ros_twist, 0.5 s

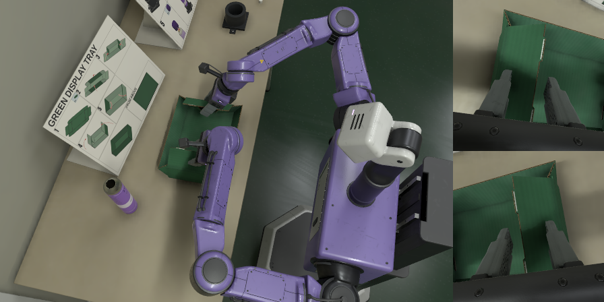R 517 -266 106, 50 14 -86, 4 -99 -13, 47. L 508 -89 107, 51 -9 -86, 5 -99 13, 46. Base. Camera 266 368 1225, 12 -40 -91, -97 -24 -3

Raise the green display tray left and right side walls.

right_twist: {linear: {x: 0.007, y: -0.129, z: 0.054}, angular: {x: -0.02, y: 0.00, z: 0.00}}
right_gripper: {position: 0.063}
left_twist: {linear: {x: -0.007, y: 0.129, z: 0.052}, angular: {x: 0.03, y: 0.00, z: -0.01}}
left_gripper: {position: 0.060}
cmd_vel: {linear: {x: 0.000, y: 0.000}, angular: {z: 0.000}}
